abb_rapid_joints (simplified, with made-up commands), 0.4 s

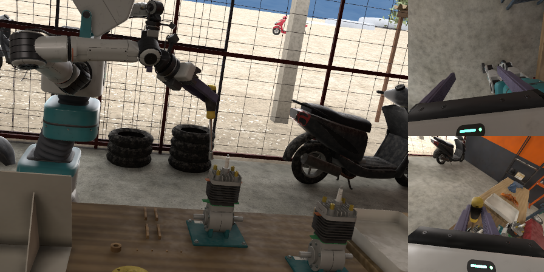R joints 47 116 -37 115 -40 37 134, 470 -398 425, 79 40 -47, 54 -82 20, 32. L joints -8 127 40 111 -45 99 -139, 324 298 417, 0 0 -100, 0 -100 0, 128. Torso joints 395. Base. Camera 190 -1718 638, 20 95 -24, 98 -17 14
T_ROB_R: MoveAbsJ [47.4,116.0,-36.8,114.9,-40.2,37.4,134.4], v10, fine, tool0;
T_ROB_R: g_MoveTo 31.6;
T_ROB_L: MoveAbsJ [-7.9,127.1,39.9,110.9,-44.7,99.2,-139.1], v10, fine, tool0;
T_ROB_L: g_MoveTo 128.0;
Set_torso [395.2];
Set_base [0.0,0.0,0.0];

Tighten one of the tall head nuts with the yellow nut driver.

T_ROB_R: MoveAbsJ [50.8,111.8,-40.2,111.6,-39.3,41.8,125.6], v50, fine, tool0;
T_ROB_R: g_MoveTo 21.6;
Set_base [0.2,0.0,0.0];
